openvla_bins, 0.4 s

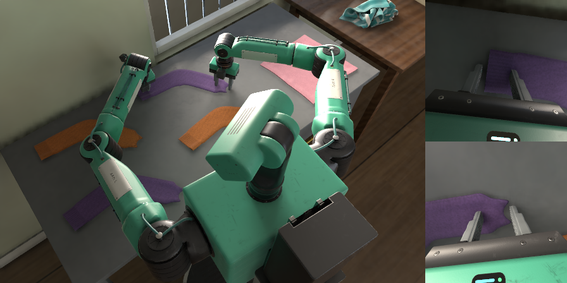R 45 -239 1455, -1 55 83, 92 32 -20, 50. L -296 -209 1436, -15 32 94, 82 -48 29, 50. Base. Camera 1842, -2 -56 -83

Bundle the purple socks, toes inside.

128 130 131 128 128 128 115 128 130 131 128 128 128 117 128 128 128
